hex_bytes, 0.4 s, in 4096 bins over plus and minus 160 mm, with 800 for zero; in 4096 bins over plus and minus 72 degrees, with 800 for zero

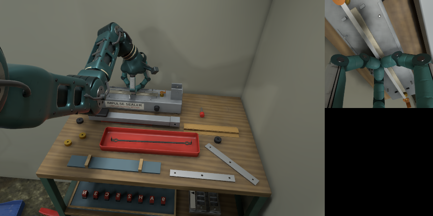R -87 507 727, 1 100 0, -89 1 -46, 2, tips 0 -7 136, 11 6 136, -7 4 136. Base. Camera 574, 2 63 78, 100 -4 0

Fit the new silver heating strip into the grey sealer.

804802873800800800FFF800800800800800800800800800800800800
